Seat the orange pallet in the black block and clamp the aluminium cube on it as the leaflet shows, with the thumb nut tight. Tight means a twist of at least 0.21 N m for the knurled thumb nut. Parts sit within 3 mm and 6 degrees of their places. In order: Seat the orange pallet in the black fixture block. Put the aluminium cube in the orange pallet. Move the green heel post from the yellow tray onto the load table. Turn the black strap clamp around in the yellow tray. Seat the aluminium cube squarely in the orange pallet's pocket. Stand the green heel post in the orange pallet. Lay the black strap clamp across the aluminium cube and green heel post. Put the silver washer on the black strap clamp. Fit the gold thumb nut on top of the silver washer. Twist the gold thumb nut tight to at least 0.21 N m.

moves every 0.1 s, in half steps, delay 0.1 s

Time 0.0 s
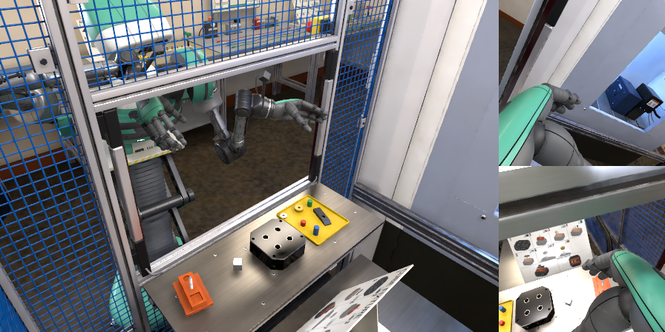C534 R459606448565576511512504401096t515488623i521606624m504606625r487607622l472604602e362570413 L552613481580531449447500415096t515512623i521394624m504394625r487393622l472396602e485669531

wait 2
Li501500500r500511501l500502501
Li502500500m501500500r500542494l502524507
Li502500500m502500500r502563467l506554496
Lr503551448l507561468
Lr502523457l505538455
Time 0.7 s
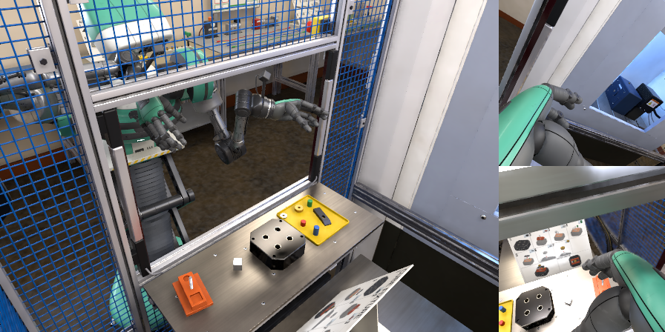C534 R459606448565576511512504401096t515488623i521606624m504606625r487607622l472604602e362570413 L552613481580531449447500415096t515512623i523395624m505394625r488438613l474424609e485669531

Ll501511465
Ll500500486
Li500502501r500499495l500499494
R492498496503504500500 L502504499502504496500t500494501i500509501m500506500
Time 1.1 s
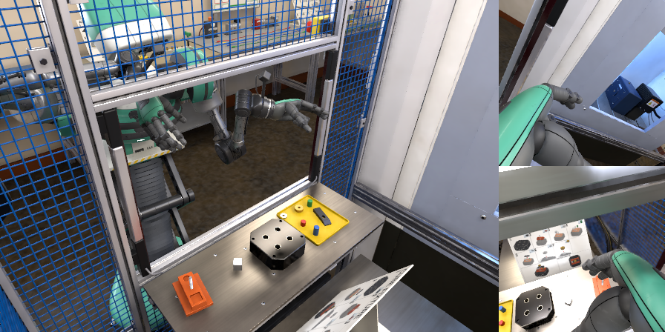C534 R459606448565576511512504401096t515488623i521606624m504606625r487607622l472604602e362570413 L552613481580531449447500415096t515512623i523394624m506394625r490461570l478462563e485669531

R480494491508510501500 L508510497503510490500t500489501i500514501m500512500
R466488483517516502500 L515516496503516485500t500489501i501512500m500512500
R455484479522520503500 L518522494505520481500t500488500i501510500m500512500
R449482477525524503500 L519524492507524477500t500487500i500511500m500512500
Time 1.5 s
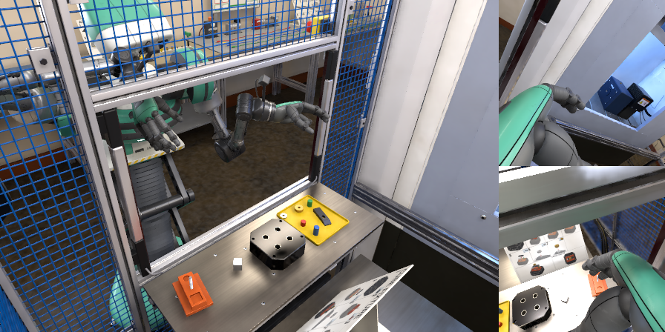C534 R456605445565575511505511401096t515488623i521606624m504606625r487607622l472604602e358571413 L554615480579527445441505419081t515502624i523408626m506404625r490460566l478461560e484671537

R448482480527524504500 L519526492507524474500t500488500i500510500m500512500
R449480484528524503500 L522526493507526474500t500494500i500502500m500502500l501500499
R450478489530522502500 L522528493509526475500t501482498i499508499m500508498r500500498l501500498
R449478494530520499500 L522528493507526477500t500497500i500502500m500503500r501500500l501500500
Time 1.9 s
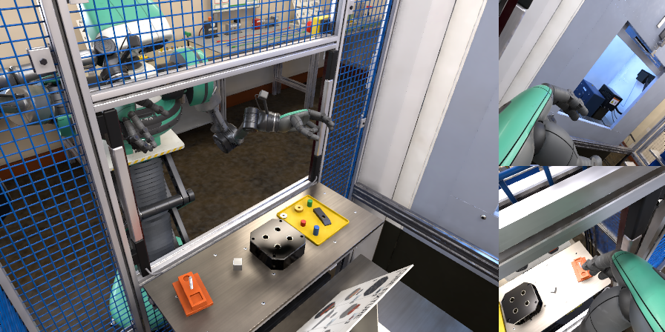C534 R444601441566574514488530405096t515488623i521606624m504606625r487607622l472604602e348574413 L558620478572517432430521431056t515489624i524419626m506417625r490460566l479461560e481671556

R450478499532518498500 L521526491506526475500t500490499i500507499m500507499r500500499l500500499
R453476502533516497500 L523526490507526474500t499506501i501498500m500500501r500500501l500500501
R454474506533516497500 L524526491507524474500i500498500
R457474511532514495500 L522526493507524477500
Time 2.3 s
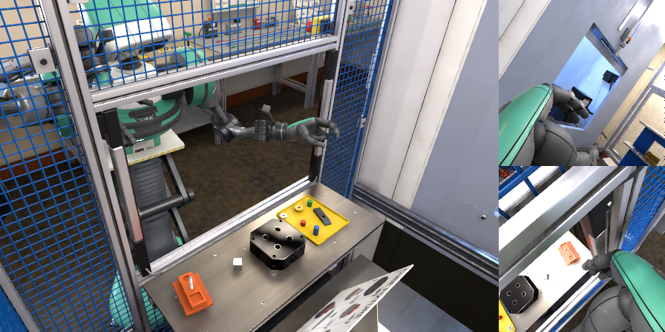C534 R434596441570568522476551417096t515488623i521606624m504606625r487607622l472604602e337578415 L563626475560509420424538447042t515480624i524424625m506422625r490460565l479461559e480667569

R462476513531512494500 L522524493505524478500
R469480512526510494500 L518520494505520481500
R476486509519506498500 L511516494504514486500
R487492506512502498500 L506508498
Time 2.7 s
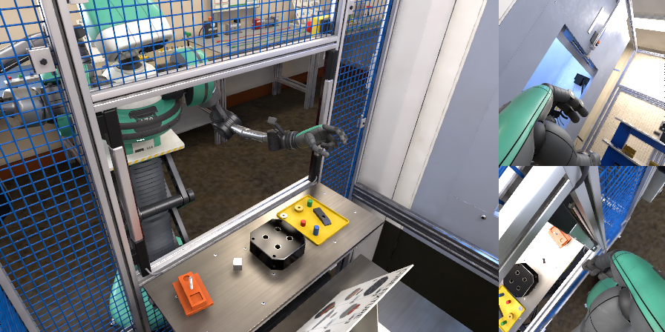C534 R426591444575560529471568433096t515488623i521606624m504606625r487607622l472604602e329582418 L567631473547504412424553462050t514486625i524421625m506421625r490460566l479461560e479666572

Re491498507 L504502499502502499500
R500500500500500500500 L500500500
hold
R500500500 L500500500
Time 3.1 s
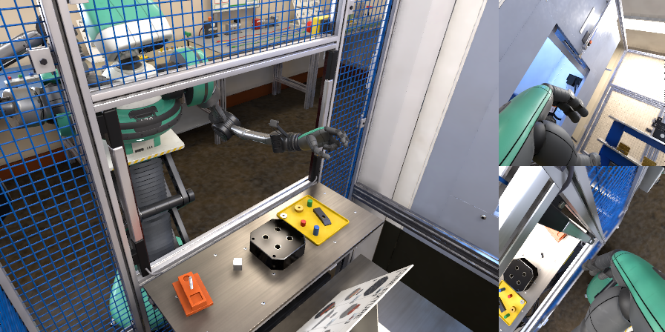C534 R424590445576558531471572437096t515488623i521606624m504606625r487607622l472604602e326582420 L568632473544504410424555465050t514486625i524421625m506421625r490460566l479461560e478667572

B500495500
B500485500
B500474500
B500471500
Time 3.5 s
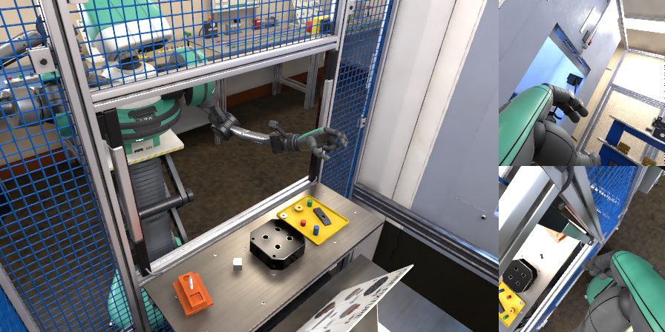C534 R423590444575558530471571436096t515488623i521606624m504606625r487607622l472604602e324582418 L567632472544504410424555465050t514486625i524421625m506421625r490460566l479461560e476667570

B500478500
hold
hold
hold
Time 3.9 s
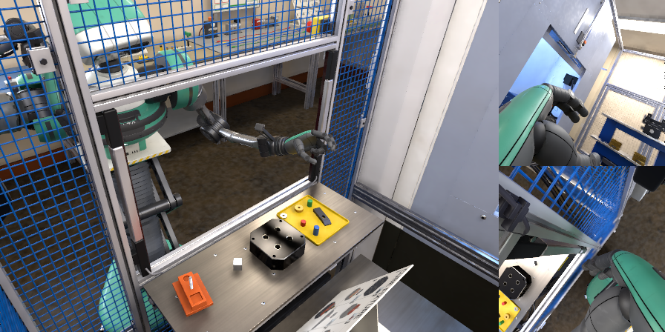C534 R412590436576557531472572437096t515488623i521606624m504606625r487607622l472604602e317582413 L556631464544504410425556465050t514486625i524421625m506421625r490460566l479461560e469667565

hold
hold
hold
hold
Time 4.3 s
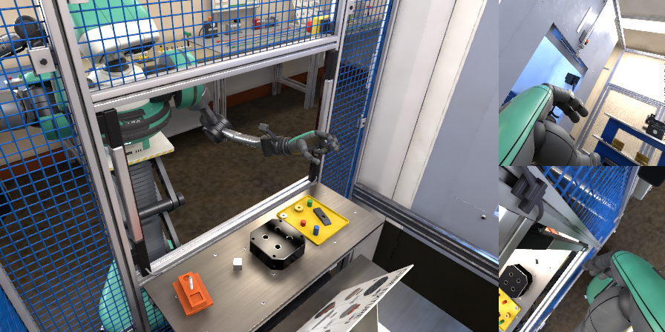C534 R415590438576558530471571436096t515488623i521606624m504606625r487607622l472604602e317582413 L559632466544504410424555465050t514486625i524421625m506421625r490460566l479461560e469667565

hold
hold
hold
hold
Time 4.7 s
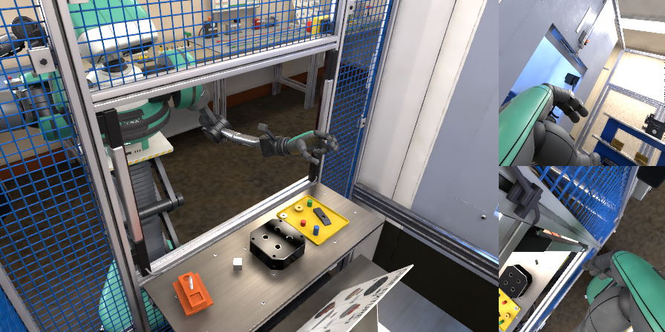C534 R415590438576558530471571436096t515488623i521606624m504606625r487607622l472604602e317582413 L559632466544504410424555465050t514486625i524421625m506421625r490460566l479461560e469667565

R498506497e508514491 L499506498e508500507
R502520499e523540477 L500522500e518504516
R504538499501500502500e532562467 L502542499501500502500e522516521
R505550496e534574465 L503554498e517528515
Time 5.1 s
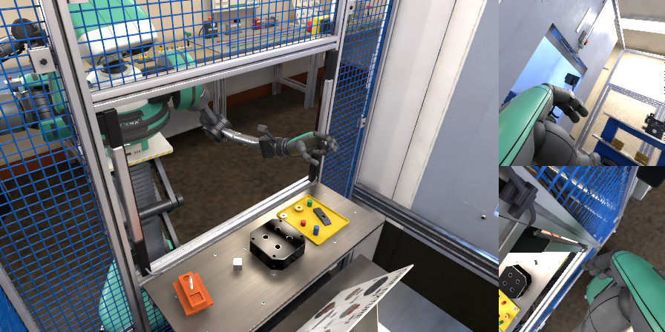C534 R415592438576558530471571436096t515488623i521606624m504606625r487607622l472604602e319586411 L558634466544504410424555465050t514486625i524421625m506421625r490460566l479461560e471667567

R503554498e534576468 L503554498e510534510
R500548500e530568471 L499546498e508534507
R498540501e530560474 L498538501e508534507
R498536501e533560474 L500536503e509532508
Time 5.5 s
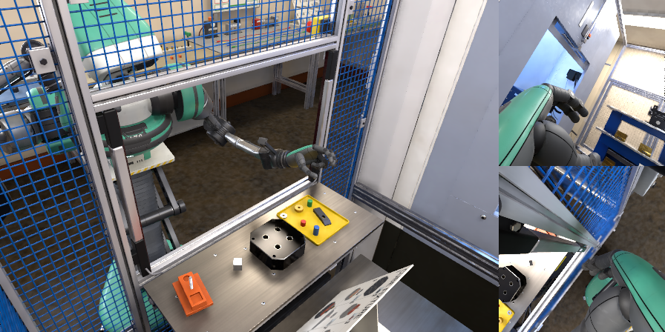C534 R416603437575558530470572437096t515488623i521606624m504606625r487607622l472604602e326601404 L559646465544504410424555465050t514486625i524421625m506421625r490460566l479461560e473674569

R500534503e540558470 L500532503e512530508
R498522504e549550471 L498518501499500498500e516526510
R498506504499498498500e538530480 L498502501
Re517510492
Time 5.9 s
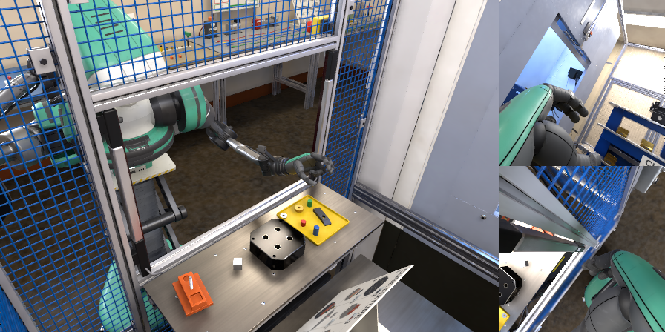C534 R415610437576558530470572437096t515488623i521606624m504606625r487607622l472604602e335613398 L559652466544504410424555465050t514486625i524421625m506421625r490460566l479461560e476680571

hold
hold
hold
hold
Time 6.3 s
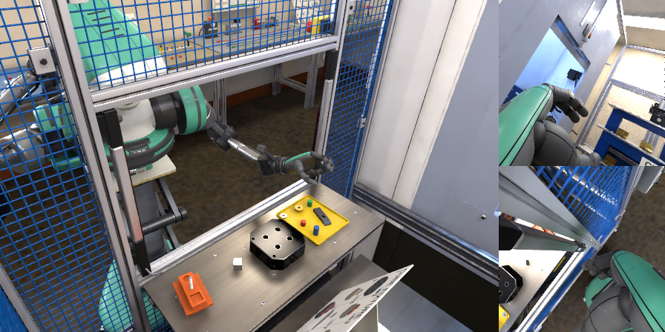C534 R415609438576558530471571436096t515488623i521606624m504606625r487607622l472604602e337614397 L558651466544503410424555465050t514486625i524421625m506421625r490460566l479461560e476680571

L498502491500502500500
L492498481500506497500
L485492466502512496500e509508483
L477488449502518493500e513510474
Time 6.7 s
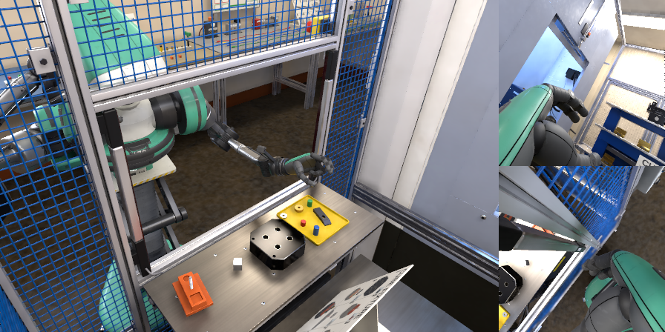C534 R415610438576558531471571436096t515488623i521606624m504606625r487607622l472604602e337614397 L558652464542503410424556466050t514486625i524421625m506421625r490460566l479461560e477680571

L468486431503524490500e518512468
L458482418504528489500e525512460
L447478407504534486500e528512452
L434472397506540482500e531510445
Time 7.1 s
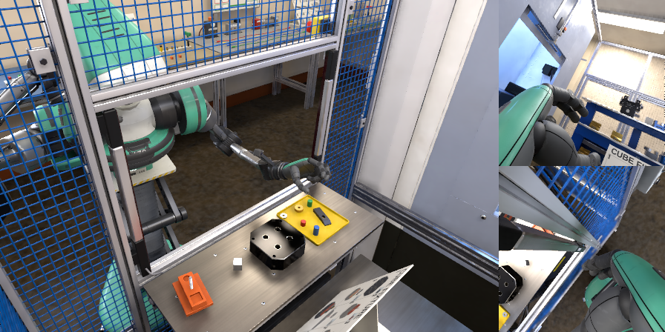C534 R415610438576558531471571436096t515488623i521606624m504606625r487607622l472604602e337614397 L550648450527503404424561480050t514486625i524421625m506421625r490460566l479461560e481683564

L420468390508544478500e536506439
L405466387510546474500e539502433
L393468388514548469500e542496428
L384468393515550465500e546490426
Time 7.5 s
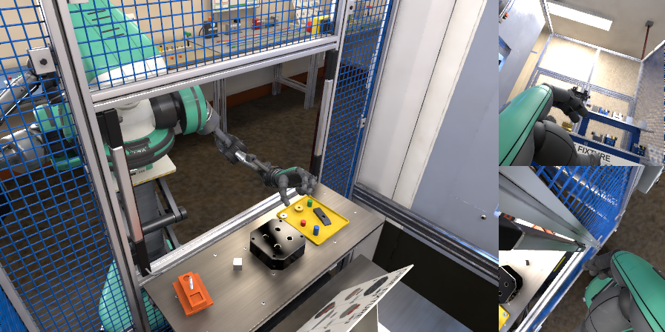C534 R415610438576558531471571436096t515488623i521606624m504606625r487607622l472604602e337614397 L533642427498507400432573506050t514486625i524421625m506421625r490460566l479461560e488684550

L379474402519550459500e547480424
L375480413521550455500e546472423
L376488425524548453500e546464423
L385498438526544449500e546456426
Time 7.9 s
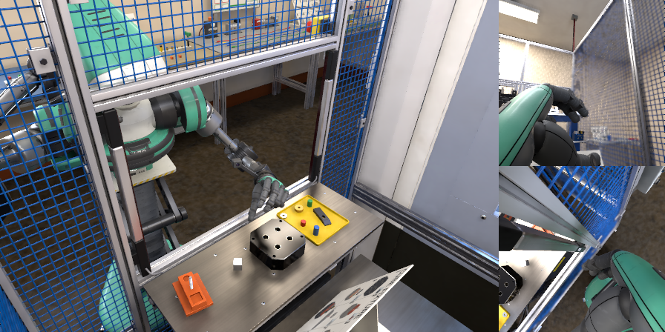C534 R415610438576558531471571436096t515488623i521606624m504606625r487607622l472604602e337614397 L506638406467525409463586536050t514486625i524421625m506421625r490460566l479461560e498681534

L399508450529540446500e544450430
L413516462531536445500e539444433
L432522472531530445500e534440440
L451524483531526445500e530436448
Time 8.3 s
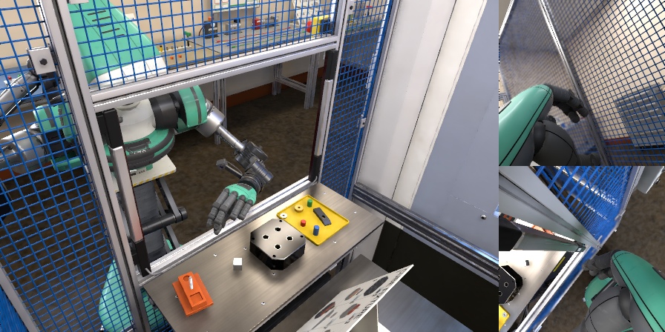C534 R415610438576558531471571436096t515488623i521606624m504606625r487607622l472604602e337614397 L484641395459556428510581558050t514486625i524421625m506421625r490460566l479461560e506671518

L470526491529520446500e527436453
L488524497529516449500e523438459
L503520500527512453500e518440465
L510514503523508459500e515444470
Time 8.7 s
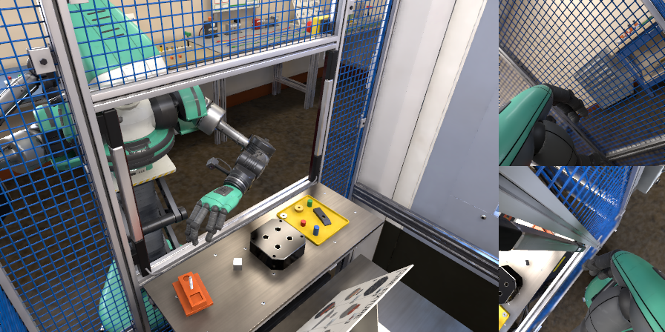C534 R415610438576558531471571436096t515488623i521606624m504606625r487607622l472604602e337614397 L478647394477583449547555568050t514486625i524421625m506421625r490460566l479461560e512658508

L517508505520504464500e511450478
L518506506516502469500e509460483
L518502506514500476500e507466487
L514502504512500483500
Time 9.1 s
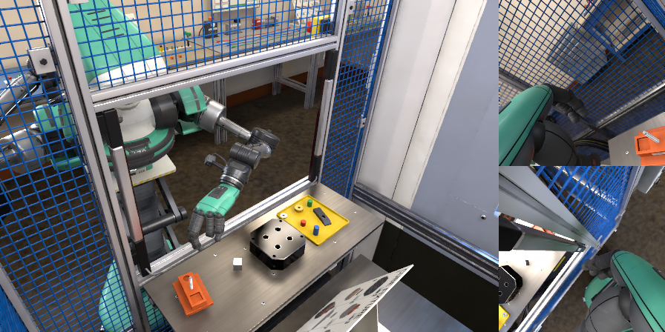C534 R415610438576558531471571436096t515488623i521606624m504606625r487607622l472604602e337614397 L482650395499593463562530573050t514486625i524421625m506421625r490460566l479461560e514647503

L510498503505500491500
L504498502502500496500
L501500502
hold
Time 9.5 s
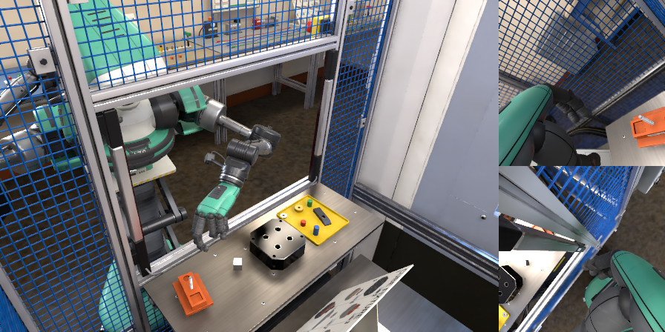C534 R415610438576558531471571436096t515488623i521606624m504606625r487607622l472604602e337614397 L484650396507594468564520574050t514486625i524421625m506421625r490460566l479461560e515644502

hold
L493510498506504501500
L485522494512510503500
L477532490518516504500
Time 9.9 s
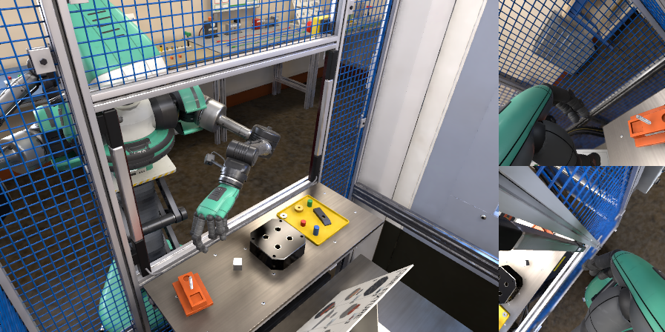C534 R415610438576558531471571436096t515488623i521606624m504606625r487607622l472604602e337614397 L483652396507595471565518574050t514486625i524421625m506421625r490460566l479461560e515644501

L473538488524518504500
L472544487527520504500
L470546488528520506500
L470544488527520509500
